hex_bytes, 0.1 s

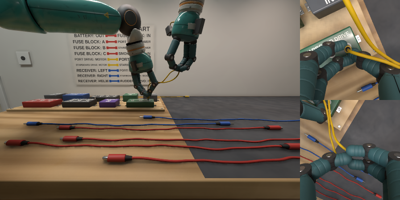R 91 -21 342, -8 97 25, 82 -8 57, 0, tips 0 -6 129, 12 3 130, -12 4 131. L -8 59 398, 23 93 29, 87 -7 -48, 0, tips 0 6 143, 12 -12 147, -12 1 143. Base. Head 0 13. Camera 126, 0 22 98, 100 0 0

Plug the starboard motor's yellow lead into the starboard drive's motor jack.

800800800800800800FF680080080080080080080080080080C8037E0800800800FFF800800800800800800800800800800800800800800
